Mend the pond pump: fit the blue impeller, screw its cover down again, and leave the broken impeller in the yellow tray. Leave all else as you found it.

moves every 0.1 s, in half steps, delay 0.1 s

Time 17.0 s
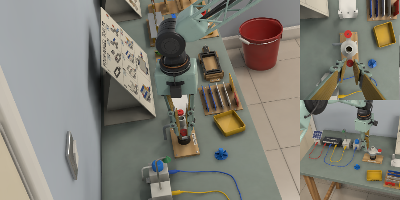C539 R490770549500600500600500504024e594631536

R500492500500422500500
R500492500500420500500
R500492500500420500500
R500492500500422500500
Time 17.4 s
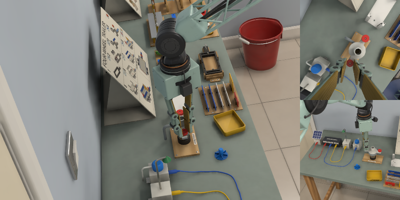C539 R490770549500600500579500561024e594631536

R500492500500422500500
R500492500500424500500
R500492500500452500500
R500492500500484500500
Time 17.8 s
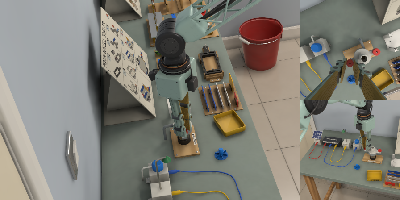C539 R490770549500600500533500594024e594631536

hold
hold
R500492500499500502510
R500492500499500502505
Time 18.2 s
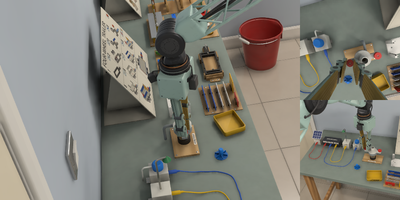C539 R490770549500600500531500595024e594631536

hold
hold
R502502501501516498500
R500504500501548498500
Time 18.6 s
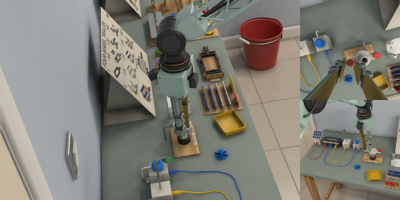C539 R490769549500600500536500593029e594630536

R501502498500572500500
R501502498500580500500
R500502500500580500500
R500500500500578500500
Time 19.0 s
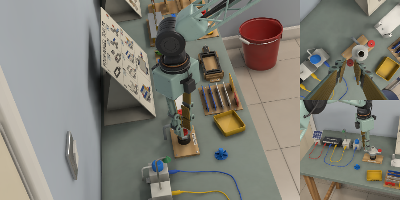C539 R490769549500600500586500552029e594631536

R502500501500578500500
R500500500500580500500
R500502500500580500500
R500500500500578500500
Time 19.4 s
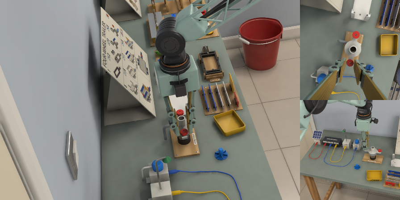C539 R490769549500600500600500500029e594631536

R500500500500578500500
R500500500500578500500
R500500500500578500500
R500500500500580500500
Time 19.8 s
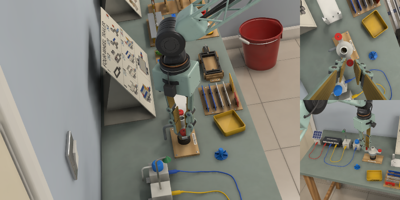C539 R490770549500600500577500436029e594631536

R500500500500580500500
R500502500500578500500
R500502500500578500500
R500500500500578500500
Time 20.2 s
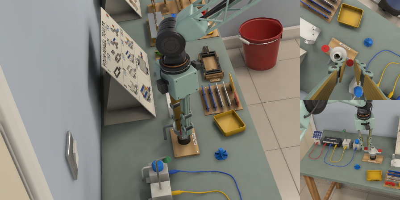C539 R490770549500600500525500403029e594631536

R500500500500578500500
R500500500500580500500
R500500500500580500500
R500500500500578500500
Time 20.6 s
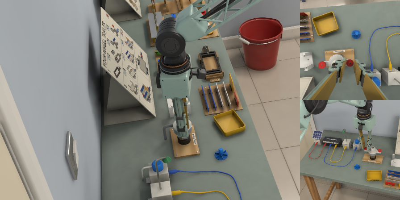C539 R490770549500600500471500404029e594631536

R500500500500578500500
R500502500500578500500
R500500500500578500500
R500500500500580500500
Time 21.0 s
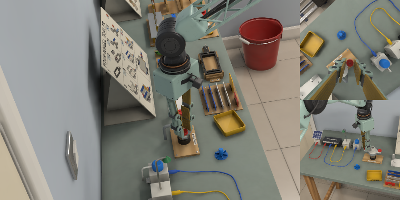C539 R490770549500600500422500438029e594631536

R500500500500580500500
R500500500500578500500
R500502500500578500500
R500502500500578500500
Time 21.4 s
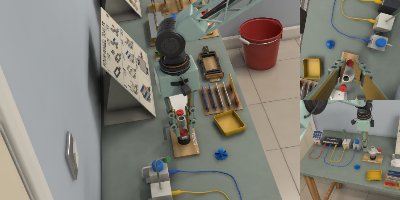C539 R490770549500600500400500503029e594631536

R500500500500578500500
R500500500500580500500
R500500500500580500500
R500500500500578500500
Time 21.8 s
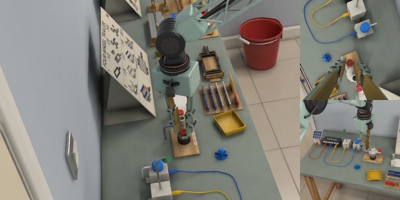C539 R490770549500600500421500561029e594631536

R500500500500578500500
R500500500500578500500
R500502500500578500500
R500500500500578500500
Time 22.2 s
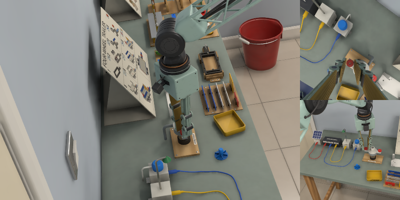C539 R490770549500600500470500595029e594631537

R500500500500558500500
R500500500500524500500
R500500500502504501500
R500500500502500501471
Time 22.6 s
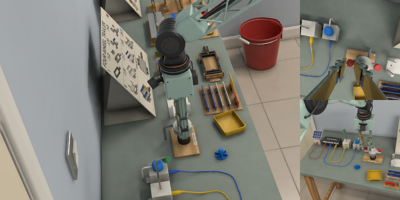C539 R490770549500600500489500599029e594631536

hold
hold
hold
hold
